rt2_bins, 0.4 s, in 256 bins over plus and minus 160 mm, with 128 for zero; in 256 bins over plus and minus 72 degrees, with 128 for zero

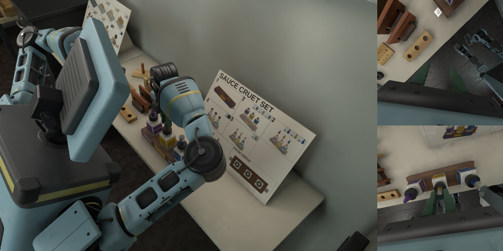R 468 -7 162, -1 1 -100, -1 -100 -1, 18. L 356 238 171, 0 0 -100, -84 -54 0, 50. Base. Camera 82 -590 897, 44 52 -73, 77 -63 1

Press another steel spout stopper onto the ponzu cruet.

0 128 128 128 128 128 128 177 128 128 128 128 128 128 140 128 128 128
